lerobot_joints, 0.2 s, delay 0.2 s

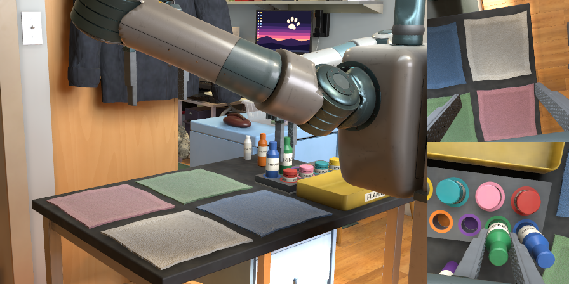R joints 100 39 -105 114 -86 79 -106, 551 -178 838, 0 0 -100, 2 100 0, 36. L joints 136 59 -111 116 118 -97 54, 473 340 1074, 0 0 -100, 0 100 0, 128. Torso joints 592. Base. Camera -639 1108 1274, 75 -63 -22, -64 -77 1
{"right_j1.pos": 100.3, "right_j2.pos": 39.2, "right_j3.pos": -105.3, "right_j4.pos": 113.5, "right_j5.pos": -86.4, "right_j6.pos": 78.5, "right_j7.pos": -105.6, "right_grip.pos": 28, "left_j1.pos": 135.9, "left_j2.pos": 59.0, "left_j3.pos": -111.5, "left_j4.pos": 115.6, "left_j5.pos": 118.3, "left_j6.pos": -97.3, "left_j7.pos": 54.0, "left_grip.pos": 100, "t1.pos": 591.8, "forward.pos": 0.0, "left.pos": 0.0, "turn_left.pos": 0.0}

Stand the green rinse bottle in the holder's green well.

{"right_j1.pos": 99.7, "right_j2.pos": 39.1, "right_j3.pos": -105.6, "right_j4.pos": 113.5, "right_j5.pos": -87.2, "right_j6.pos": 78.0, "right_j7.pos": -105.4, "right_grip.pos": 25, "left_j1.pos": 135.9, "left_j2.pos": 59.1, "left_j3.pos": -111.5, "left_j4.pos": 115.6, "left_j5.pos": 118.3, "left_j6.pos": -97.3, "left_j7.pos": 54.0, "left_grip.pos": 100, "t1.pos": 591.9, "forward.pos": 0.2, "left.pos": 0.0, "turn_left.pos": 0.0}
